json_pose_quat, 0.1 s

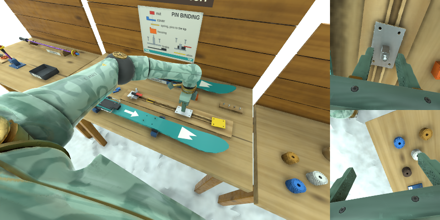R 432 -389 257, -1 0 -100, 100 -3 -1, 110. L 564 151 63, -1 0 -100, 100 9 -1, 40. Base. Head 28 51. Camera 118 36 578, 56 30 -77, 47 -88 0
{"right": {"position": [0.432, -0.389, 0.257], "rotation": [0.003, -0.716, -0.698, 0.003], "gripper": 0.110}, "left": {"position": [0.564, 0.151, 0.063], "rotation": [0.006, -0.676, -0.737, 0.004], "gripper": 0.040}, "base": [0.000, 0.000, 0.000], "head": [0.490, 0.881]}

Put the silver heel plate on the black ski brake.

{"left": {"position": [0.564, 0.152, 0.049]}}
